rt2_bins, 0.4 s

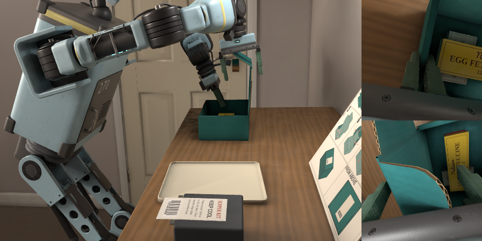R 583 -36 209, 17 0 -99, -99 2 -17, 100. L 505 144 71, 42 0 -91, -1 -100 -1, 9. Base. Camera 584 -1270 390, -17 95 -26, 99 16 -5

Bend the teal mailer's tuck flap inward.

0 133 128 106 127 73 129 22 128 128 128 128 128 128 255 128 128 128
